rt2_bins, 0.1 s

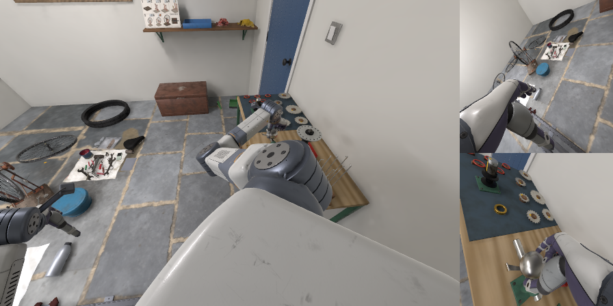R 190 -744 102, 0 1 -100, -29 -96 -1, 39, tips 15 10 124, 15 84 125, 6 43 74, -10 40 64, -21 38 58. L 623 50 144, 0 0 -100, -100 0 0, 96, tips 15 12 123, 21 -106 124, 4 -106 125, -13 -107 122, -28 -104 102. Base. Head -61 49. Camera 87 -68 662, 32 -58 -75, -88 -48 0

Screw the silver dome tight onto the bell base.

0 128 128 128 127 128 150 165 128 128 128 128 128 128 128 128 128 128 128 128 128 128 128 128 128 128 128 128 128 0 128 128 128 128 128 128 128 128 128 128 128 128 128 128 128 128 128 128 128 128
